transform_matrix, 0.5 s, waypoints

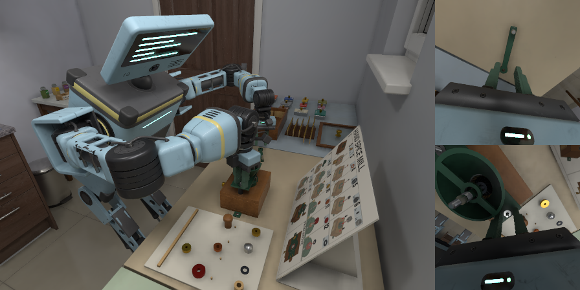R 510 -65 115, 0 0 -100, 87 -49 0, 24. L 472 320 58, 0 0 -100, -94 -34 0, 30. Base. Camera 704 -645 577, -37 80 -48, 91 41 -3
right matrix: 0.489 0.872 0.005 0.510 0.872 -0.489 0.004 -0.065 0.006 0.002 -1.000 0.115; gripper: 0.024
left matrix: 0.340 -0.941 0.001 0.472 -0.941 -0.340 -0.001 0.320 0.001 -0.001 -1.000 0.058; gripper: 0.030
base: 0.000 0.000 0.000

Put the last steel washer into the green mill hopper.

right matrix: 0.489 0.873 0.003 0.513 0.873 -0.489 -0.003 -0.066 -0.001 0.004 -1.000 0.115; gripper: 0.018
left matrix: 0.340 -0.941 0.001 0.473 -0.941 -0.340 -0.001 0.320 0.001 -0.001 -1.000 0.059
